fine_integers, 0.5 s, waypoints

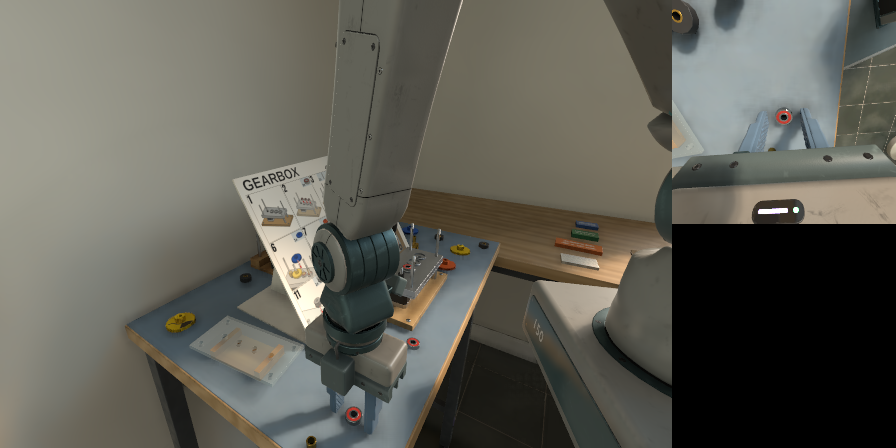R 398 44 865, 0 0 -100, -94 34 0, 40. Base. Camera 345 320 1231, 24 -90 -37, -97 -25 -1
39799,4438,86519,17989,-25738,2,3975,0,0,0

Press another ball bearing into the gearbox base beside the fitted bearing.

39810,4460,86527,17997,-25737,1,0,-1,0,0
